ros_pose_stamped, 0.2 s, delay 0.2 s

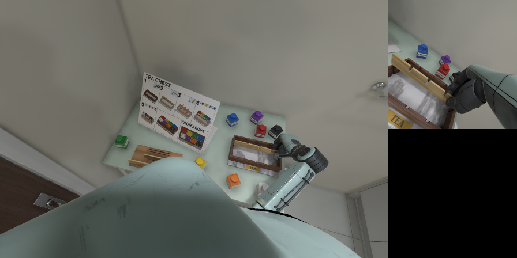R 595 223 95, -1 9 -100, 67 74 6, 0, tips 20 46 149, 31 66 150, 8 65 150, -14 51 68. Base. Head 62 57. Camera 64 62 893, 26 48 -84, 88 -47 0
pose: {position: {x: 0.5945, y: 0.2227, z: 0.0952}, orientation: {x: -0.356, y: -0.933, z: -0.040, w: 0.022}}
gripper: {position: 0.0005}
thumb: {thumb_x: 0.0199, thumb_y: 0.0457, thumb_z: 0.1487}
index: {index_x: 0.0309, index_y: 0.0657, index_z: 0.1499}
middle: {middle_x: 0.0085, middle_y: 0.0649, middle_z: 0.1499}
ring: {ring_x: -0.0140, ring_y: 0.0508, ring_z: 0.0675}
base: {forward: 0.0000, left: 0.0000, turn_left: 0.000}
head: {pan: 1.077, tilt: 0.993}

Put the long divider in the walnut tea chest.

pose: {position: {x: 0.5950, y: 0.2216, z: 0.0859}, orientation: {x: -0.356, y: -0.933, z: -0.040, w: 0.022}}
gripper: {position: 0.0002}
thumb: {thumb_x: 0.0208, thumb_y: 0.0567, thumb_z: 0.1452}
index: {index_x: 0.0300, index_y: 0.0612, index_z: 0.1483}
middle: {middle_x: 0.0078, middle_y: 0.0598, middle_z: 0.1476}
ring: {ring_x: -0.0141, ring_y: 0.0508, ring_z: 0.0675}
base: {forward: 0.0002, left: 0.0000, turn_left: 0.000}
head: {pan: 1.075, tilt: 0.993}
